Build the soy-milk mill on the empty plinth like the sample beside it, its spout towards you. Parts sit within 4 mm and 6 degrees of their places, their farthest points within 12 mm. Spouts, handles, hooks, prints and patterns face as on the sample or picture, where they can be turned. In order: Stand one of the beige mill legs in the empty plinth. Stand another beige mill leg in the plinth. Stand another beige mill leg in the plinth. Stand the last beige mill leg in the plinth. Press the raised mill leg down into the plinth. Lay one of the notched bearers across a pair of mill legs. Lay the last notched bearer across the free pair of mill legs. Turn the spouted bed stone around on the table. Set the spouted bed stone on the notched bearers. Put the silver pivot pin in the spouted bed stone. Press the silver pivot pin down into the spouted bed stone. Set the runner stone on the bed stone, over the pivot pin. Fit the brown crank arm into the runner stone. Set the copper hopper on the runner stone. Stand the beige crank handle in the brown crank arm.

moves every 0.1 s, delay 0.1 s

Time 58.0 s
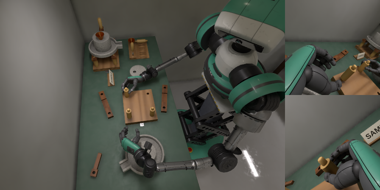C556 R476723410463520409407496537024t516527624i521566625m504566625r487563621l472563609e589702484 L487705336509545589599504488036t515479625i521428625m504428625r488427622l472425610e589694300

R500507499501500500500
Rt497527490r501496499
hold
hold
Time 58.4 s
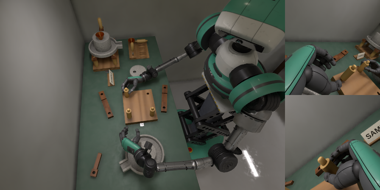C556 R476723410463520409407495537024t516527624i521566625m504566625r488563621l472563609e589703484 L487704336508545589599504488036t515479625i521428625m504428625r488427622l472425610e589694300

Rt498514496i500492498m500496499r500498499
Rt500501500i500500501m500499500r499500500
R501506500t500499500i500501500m500501500r500501500l500501500
Rt499499500i500501500m500502500r500502500l500502500
Rt499499499i500502499m500502499r500503500l500503500
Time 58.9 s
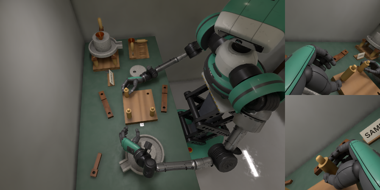C556 R476725410463521409407496537027t517525625i521568626m504567625r488564621l472563609e589703484 L487705336509545589599504488036t515479625i521428625m504428625r488427622l472425610e589695300

Rt500498500i500503500m500503500r500503500l500504500
Rt499495500i499505500m500505500r500507500l498510500
Rt499496500l498512500
Ri500501500m500502500l499507500
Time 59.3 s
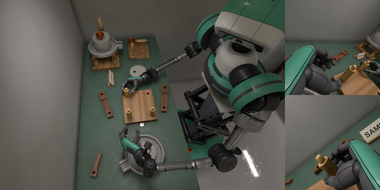C556 R476725410463521409407496537035t516522624i521572626m504571625r488570621l472570609e589703483 L487705336509545589599504488036t515479625i521428625m504428625r488427622l472425610e589694300

Rt499500500l500505500
Rl501502500
hold
Rr500501500l500499500
Rl500498500
hold
R501497502
R502492506
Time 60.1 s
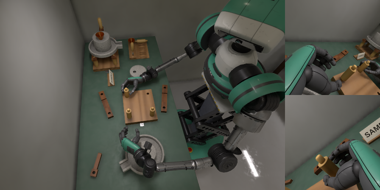C556 R476725410463521409407496537036t515521624i521572626m504573625r488573621l473575609e589703483 L487705336509545589599504488036t515479625i521428625m504428625r488427622l472425610e589694300

R505485513t500499500i500502500m500501500r500501500l500501500
R507478519
R508474519
R506472514t500499500
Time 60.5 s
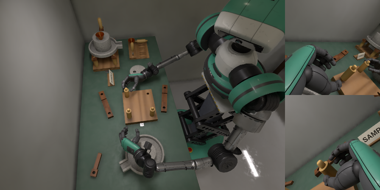C556 R478719415463521409407496537038t515521624i521574626m504573625r488574621l473576609e592700488 L487705336509545589599504488036t515479625i521428625m504428625r488427622l472425610e589694300

R505476513502502499500
R504483519505504498500e516500499
R504489527509507496500e520501497
R505491535512509495500
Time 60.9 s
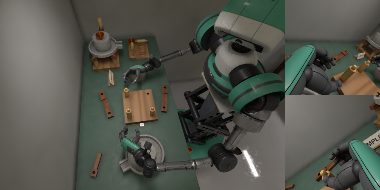C556 R480710422461525411408496539039t515520624i521574626m504573625r488574621l473576609e597699490 L487705336509545589599504488036t515479625i521428625m504428625r488427622l472425610e589694300

R506493541514511493500
R506494543514511492500
R506495543514511491500
R505496543514511491500
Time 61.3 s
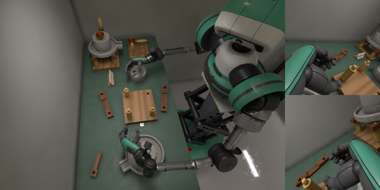C556 R482708438453544424414496551039t515520624i521574626m504573625r488574621l473576609e605699489 L487705336509545589599504488036t515479625i521428625m504428625r488427622l472425610e589694300

R505496543514511491500
R505496543513511490500
R504496543513511489500e495492513
R504497543513511488500e492491515
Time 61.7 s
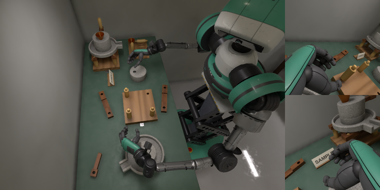C556 R484707457450564442422496563039t515520624i521574626m504573625r488574621l473576609e608697490 L487705336509545589599504488036t515479625i521428625m504428625r488427622l472425610e589694300

R504497542512511488500e490490515
R504497542511511488500
R504497543511511487500
R503498543511511487500
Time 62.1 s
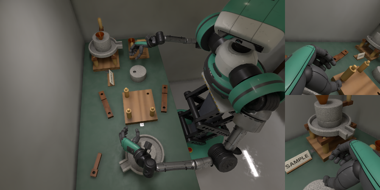C556 R486706475454580461432497574039t515520624i521574626m504573625r488574621l473576609e604693496 L487705336509545589599504488036t515479625i521428625m504428625r488427622l472425610e589694300

R503498542510511487500
R503499542510511486500e482485516
R503499542509511486500e481483517
R503500542508511486500e481483516
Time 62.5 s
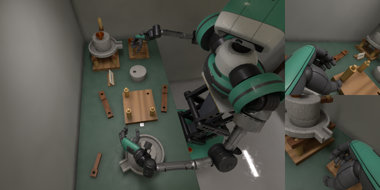C556 R488706493466592480444497583039t515520624i521574626m504573625r488574621l473576609e598689502 L487705336509545589599504488036t515479625i521428625m504428625r488427622l472425610e589694300

R503501541508511485500
R503501541507510485500
R503503541507510486500
R503505540506510486500
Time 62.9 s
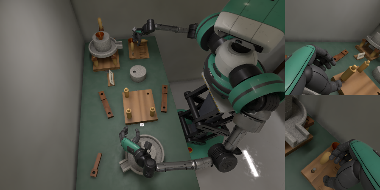C556 R490707511484599494457498590039t515520624i521574626m504573625r488574621l473576609e590682508 L487705336509545589599504488036t515479625i521428625m504428625r488427622l472425610e589695300

R502506539505510486500
R502507539505510486500e479480508
R502510538504510486500
R502512538504509486500
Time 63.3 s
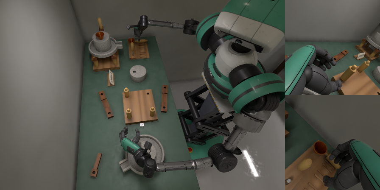C556 R492710527504600502470499595039t515520624i521574626m504573625r488574621l473576609e582675511 L487705336508545589599504488036t515479625i521428625m504428625r488427622l472425610e589695300

R503516537503509486500
R503519537503509487500
R502525533502508489500
R501531526502506491500
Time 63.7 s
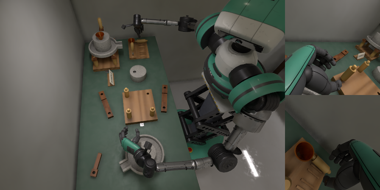C556 R494716543524597504483500598039t515520624i521574626m504573625r488574621l473576609e572671511 L487705336509545589599504488036t515479625i521428625m504428625r488427622l472425610e589695300

R501530517501504494500
R500525508501502497500
R500516502
R500507500
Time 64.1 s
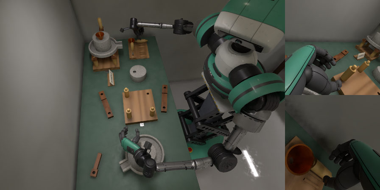C556 R495727551534594503489500599039t515520624i521574626m504573625r488574621l473576609e564673506 L487705336509545589599504488036t515479625i521428625m504428625r488427622l472425610e589695300

hold
hold
R500504500500500500500
R500509500
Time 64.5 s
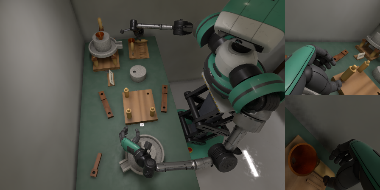C556 R495729551534594504489500599039t515520624i521574626m504573625r488574621l473576609e564674505 L487705336509545589599504488036t515479625i521428625m504428625r488427622l472425610e589694300

R500514499
R500516499
R500515500
R500511500499500500500
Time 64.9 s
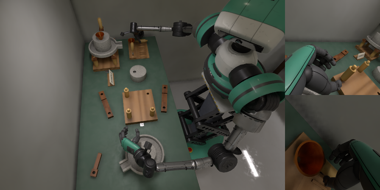C556 R495735551534594504489500599039t515520624i521574626m504573625r488574621l473576609e563675504 L487705336509545589599504488036t515479625i521428625m504428625r488427622l472425610e589695300

R500506500
hold
hold
Rt500503500i500496500m500498500r500498500l500498500
Rt500508500i500494500m500492500r500492500l500492500
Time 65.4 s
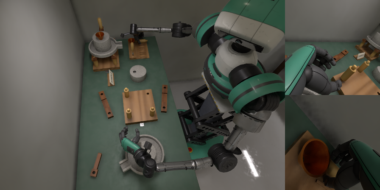C556 R495737551534594503489501599039t515520624i521574626m504573625r488574621l473576609e562676502 L487705336509545589599504488036t515479625i521428625m504428625r488427622l472425610e589695300

Rt500510500i500494500m500490500r500490500l500490500
Rt500504500i500494500m500495500r500496500l500495500
Rt500500499i500497500m500500499r500495500l500495500
Rt501516495i499490497m500496498
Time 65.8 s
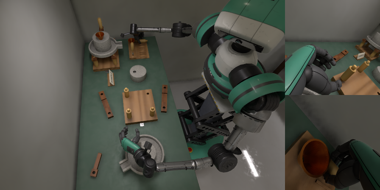C556 R495737551534594503489501599027t515526625i521569626m504567626r488566621l473568609e562676503 L487705336509545589599504488036t515479625i521428625m504428625r488427622l472425610e589695300

Rt503533487i499482494m501491496
Rt504537484i499480492m501489496r500495499
Rt504537483i499480493r500495498
Rt505540481i499478492m500488496r501494498
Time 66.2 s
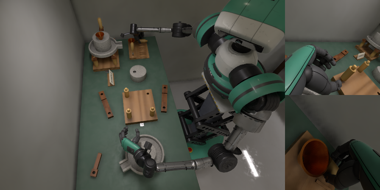C556 R495737551534594503489501599023t515529623i521566625m504567625r487564622l473564609e562676503 L487705336509545589599504488036t515479625i521428625m504428625r488427622l472425610e589694300

Rr501494498
Rt504538482
Rt503537483i500479492m501489496
R500500501t503533485i500481493m501490496r500496499
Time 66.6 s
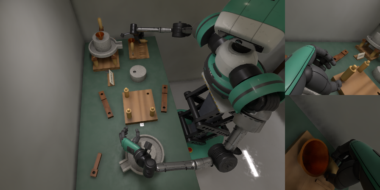C556 R495737551534594503489501599022t516529624i520567625m503566625r488562621l473564609e562676503 L487705336509545589599504488036t515479625i521428625m504428625r488427622l472425610e589695300

R500494501t502532487i500482494
R501487499t502531487i500483494m500491497
R502477494500498502500
R503471488500495504500t501530488
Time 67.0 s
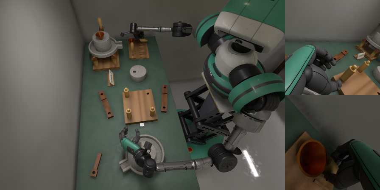C556 R495735551534594503489501599023t516529624i521567625m504566625r487562621l473564609e563676503 L487705336509545589599504488036t515479625i521428625m504428625r488427622l472425610e589695300

R503471481500492506500
R504477475499490507500e530489518
R505482471498489508500
R505485470498488509500
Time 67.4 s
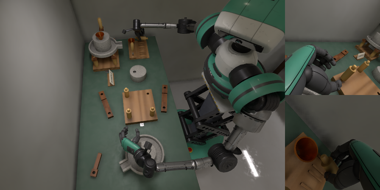C556 R496724544526596506479499598023t516529624i521567625m503567625r487562621l473564609e573672510 L487705336509545589599504488036t515479625i521428625m504428625r488427622l472425610e589694300

R505488469497488509500
R505489469497487509500
R505490469497487509500
R505491469496487510500t500530487r501495499
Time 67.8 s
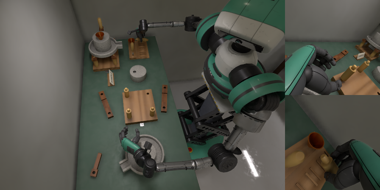C556 R497719531512599506463499593023t516529624i521567625m503567625r487562621l473564609e586672513 L487705336509545589599504488036t515479625i521428625m504428625r488427622l472425610e589694300

R506492468495487510500
R506492468495487509500
R506493468495486509500
R505493467494486509500e526509492
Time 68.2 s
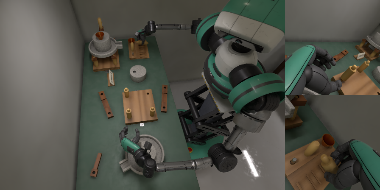C556 R499715518497600502446497584023t516529623i521567625m503567625r488562622l473564609e597677511 L487705336509545589599504488036t515479625i521428625m504428625r488427622l472425610e589695300

R506494467493486509500e525507491
R505494466493486509500e524507491
R506495466492485509500
R505495466492485508500
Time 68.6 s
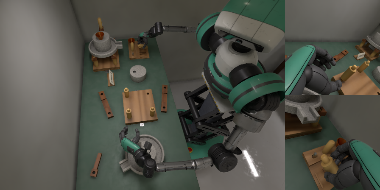C556 R500712504485598491431496572023t516529623i521567625m503567625r488562622l473564609e607680507 L487704336509545589599504488036t515479625i521428625m504428625r488427622l472425610e589694300

R505495466491485508500t499530487m501490496
R505496465491485508500
R505496465490485507500
R505495464490485507500e513498496
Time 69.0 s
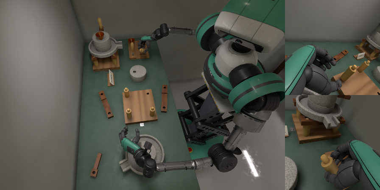C556 R502711489477594476418495557023t515529623i522566625m504567625r488562622l473564609e616683503 L487705336509545589599504488036t515479625i521428625m504428625r488427622l472425610e589694300

R505496465489484506500e511496498
R505496465489484506500e508497498
R504497466489485505500e504497500
R504498466489485504500
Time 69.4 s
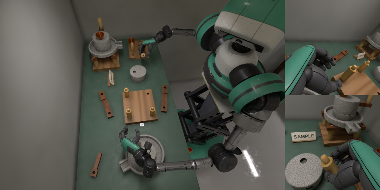C556 R504708474476587457408493538023t515529623i522566625m504567625r488562622l473564609e620682501 L487704336509545589599504488036t515479625i521428625m504428625r488427622l472425610e589694300

R503497467489485504500
R503498467489485503500
R503498467489486502500
R503498467489486502500
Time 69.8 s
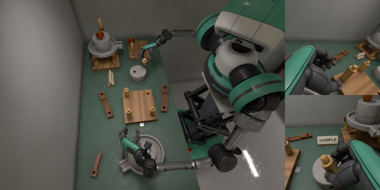C556 R506707458484577438402492516023t515529623i522566625m504567625r488562622l473564609e619681503 L487705336509545589599504488036t515479625i521428625m504428625r488427622l472425610e589694300

R502499469489486502500
R502500469489487501500
R502501470489487500500
R502501470490487500500
